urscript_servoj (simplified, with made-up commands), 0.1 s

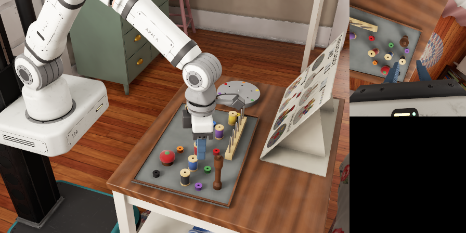R joints 11 32 93 0 56 -33, 614 -102 939, -1 0 -100, 39 -92 0, 42. Torso joints 451. Base. Camera 841 -811 1595, -31 74 -60, 93 36 -3
servoj([0.1855, 0.5566, 1.6242, -0.0042, 0.9707, -0.5825])
rq_move(157)
set_torso([0.451])
set_base([0.000, 0.000, 0.0000])

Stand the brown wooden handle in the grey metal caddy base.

servoj([0.1473, 0.6270, 1.5085, 0.0041, 1.0084, -0.6187])
